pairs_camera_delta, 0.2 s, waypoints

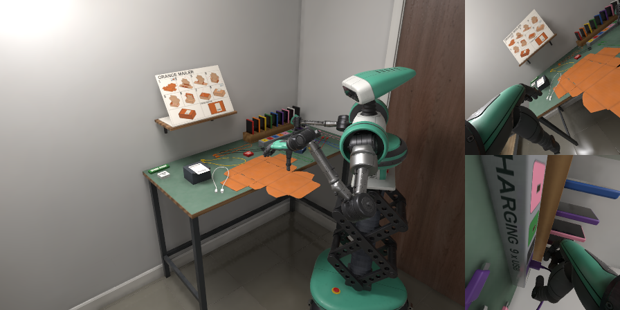R 510 -228 2480, 69 13 71, -62 -38 68, 20, tips 17 22 106, 17 71 107, 6 44 75, -10 41 66, -21 39 59. L 203 25 1450, -13 79 60, 61 54 -58, 96, tips 15 12 123, 21 -106 124, 4 -106 125, -13 -107 122, -28 -104 102. Base. Camera 1763, -4 -91 -42

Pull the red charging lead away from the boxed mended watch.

R: position x=-7 y=-1 z=-7 rotation rx=+0.0 ry=+0.0 rz=-0.1 grip=-1 thumb thumb_x=+0 thumb_y=+0 thumb_z=+0 index index_x=+0 index_y=+1 index_z=+0 middle middle_x=-1 middle_y=+0 middle_z=+0 ring ring_x=+0 ring_y=+0 ring_z=+0 little little_x=-1 little_y=+0 little_z=+0 | L: position x=+0 y=+0 z=+0 | base forward=+0 left=+0 turn_left=+0.0
